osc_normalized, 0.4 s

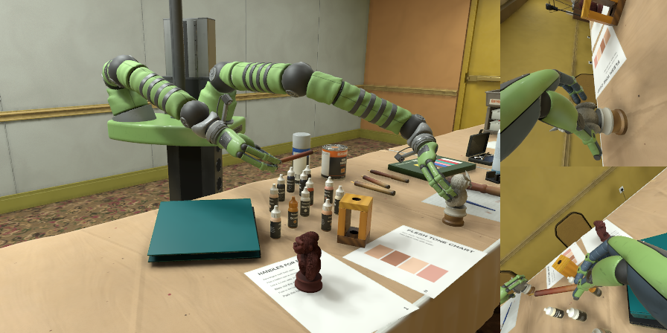R 587 537 164, -34 81 -48, 94 31 -14, 7, tips 15 27 146, 23 49 144, 6 49 144. L 472 992 78, 40 62 -67, -91 37 -21, 88, tips 15 11 143, 23 -93 144, 6 -93 143. Camera 1540 721 424, -93 -24 -27, -25 97 0

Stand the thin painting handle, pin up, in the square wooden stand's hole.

[0.002, 0.010, 0.007, 0.026, 0.028, -0.014, 1.00, 0.000, 0.000, 0.000, 0.000, 0.000, 0.000, 0.000, 0.000, 0.000, -0.012, -0.348, 0.282, -0.160, -0.080, 0.000, -0.11, 0.000, -0.084, 0.017, 0.000, 0.080, 0.000, 0.000, 0.079, 0.004]
